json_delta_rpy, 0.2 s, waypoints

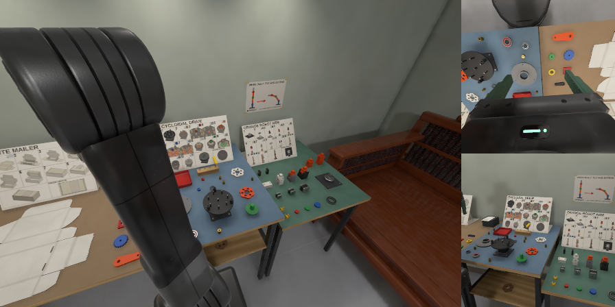R 421 123 262, 0 0 -100, 0 100 0, 110. Base. Camera -86 -29 740, 77 -27 -58, -33 -94 0

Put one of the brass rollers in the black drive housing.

{"arm": {"position": {"x": -0.2, "y": -0.9, "z": 0.1}}, "base": {"forward": 22.8, "left": -52.0, "turn_left": -0.2}}
